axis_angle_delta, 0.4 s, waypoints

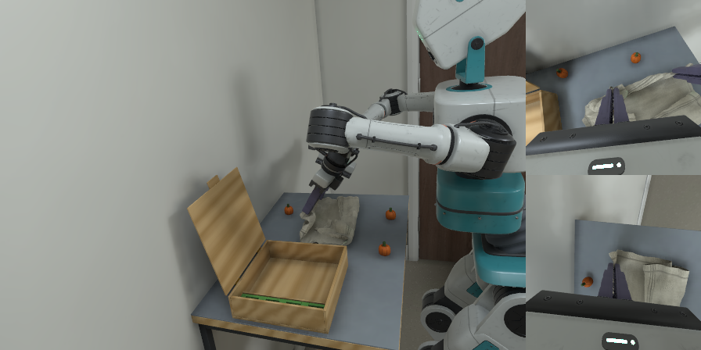R 526 -137 40, 48 2 -88, -88 -5 -48, 3. L 508 49 77, 53 -7 -84, -13 -99 0, 4. Base. Camera 120 1075 609, 43 -83 -34, -90 -41 -14

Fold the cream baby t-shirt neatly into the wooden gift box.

right position: -0.8 0.0 -0.1; rotation: 0.01 -1.00 0.02 6.3; gripper: 0.0
left position: -2.2 -0.1 -0.3; rotation: -0.02 -0.61 0.79 7.0; gripper: 0.6
base: 0.0 0.0 0.0
